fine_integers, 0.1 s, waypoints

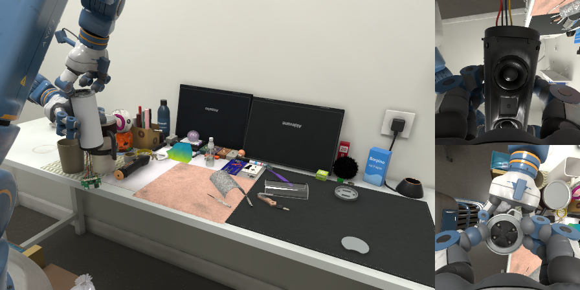R 458 77 314, 3 44 -90, 99 8 7, 42, tips 0 -36 108, 15 25 107, -15 33 109. L 461 74 229, -13 -96 -25, 99 -13 0, 51, tips 0 39 115, 21 -34 117, -9 -36 117. Camera -92 -522 473, 86 37 -36, 42 -91 5
45783,7691,31388,-18908,-20865,-5050,4231,0,-3581,10754,1530,2540,10723,-1458,3279,10886,46129,7375,22913,14995,13116,-11687,5091,0,3896,11546,2110,-3353,11669,-933,-3556,11698

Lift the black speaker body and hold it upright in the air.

46017,7567,32641,-18925,-20976,-5182,2657,0,-2800,10499,1530,2580,10723,-1539,2413,10630,45993,7344,23377,15097,13052,-11698,3702,0,1070,10293,1462,-1163,10753,-1490,-1123,10794
